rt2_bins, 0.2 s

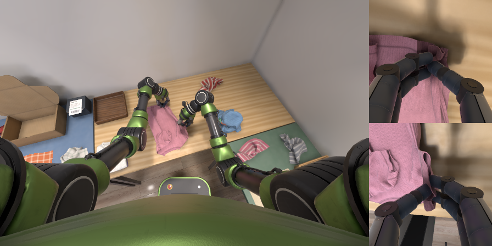R 468 0 100, -5 14 -99, 35 -92 -15, 0, tips 0 -5 145, 12 5 147, -12 4 148. L 665 149 25, 0 0 -100, 34 -94 0, 0, tips 0 4 146, 12 -5 146, -12 -5 146. Base. Head 0 63. Camera 98 1 852, 45 0 -89, 0 -100 0

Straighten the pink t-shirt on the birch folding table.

0 123 142 128 134 134 121 255 128 128 128 128 128 128 128 128 128 128 128 128 128 128 128 255 128 128 128 128 128 128 128 128 128 128 128 128 128 128
